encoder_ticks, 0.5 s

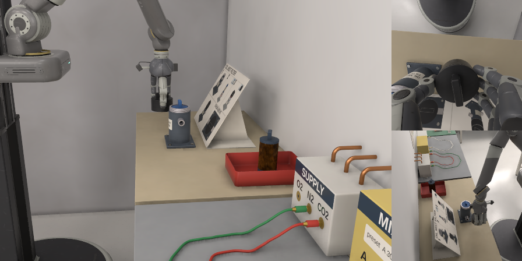R joints 11 40 34 116 -50 41 -52, 517 143 140, 0 0 -100, -2 100 0, 81, tips 0 -52 176, 30 44 178, 0 52 178, -30 43 178. Torso joints 881. Base. Camera 430 -1439 508, 14 94 -30, 99 -14 2
2172,2505,2431,3371,1484,2510,1457,81,0,-52,176,30,44,178,0,52,178,-30,43,178,881,0,0,2048

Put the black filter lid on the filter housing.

2379,2471,2583,3339,1457,2658,816,66,0,-20,169,30,27,175,0,30,175,-30,27,175,881,0,0,2048
